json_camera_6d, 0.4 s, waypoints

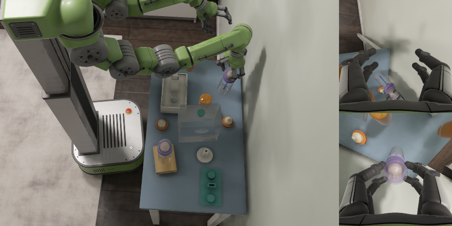R 271 -182 1445, 2 43 90, -45 -81 39, 38, tips 20 -27 145, 18 27 145, -18 26 144, -18 -28 145. L 234 -415 1517, 62 34 70, 78 -31 -54, 85, tips 19 51 146, 18 -50 147, -18 -50 147, -18 50 147. Base. Camera 1407, 1 -42 -91
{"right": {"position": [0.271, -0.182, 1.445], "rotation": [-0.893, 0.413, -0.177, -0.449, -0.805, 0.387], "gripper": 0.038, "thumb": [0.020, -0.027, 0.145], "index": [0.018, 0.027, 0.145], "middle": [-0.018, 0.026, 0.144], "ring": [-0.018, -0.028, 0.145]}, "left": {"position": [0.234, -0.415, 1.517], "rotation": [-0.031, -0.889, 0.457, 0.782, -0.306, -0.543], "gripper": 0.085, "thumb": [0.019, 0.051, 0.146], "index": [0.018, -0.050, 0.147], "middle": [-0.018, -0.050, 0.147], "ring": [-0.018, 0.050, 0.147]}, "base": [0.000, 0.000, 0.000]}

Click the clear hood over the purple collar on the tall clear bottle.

{"right": {"position": [0.264, -0.182, 1.443], "rotation": [-0.894, 0.404, -0.196, -0.448, -0.814, 0.370], "gripper": 0.023, "thumb": [0.019, 0.004, 0.131], "index": [0.018, -0.018, 0.121], "middle": [-0.018, -0.016, 0.124], "ring": [-0.018, 0.018, 0.121]}, "left": {"position": [0.234, -0.415, 1.518], "rotation": [-0.030, -0.889, 0.457, 0.782, -0.306, -0.543], "gripper": 0.085, "thumb": [0.019, 0.050, 0.146], "index": [0.018, -0.051, 0.146], "middle": [-0.018, -0.050, 0.147], "ring": [-0.018, 0.050, 0.147]}, "base": [0.000, 0.000, 0.000]}
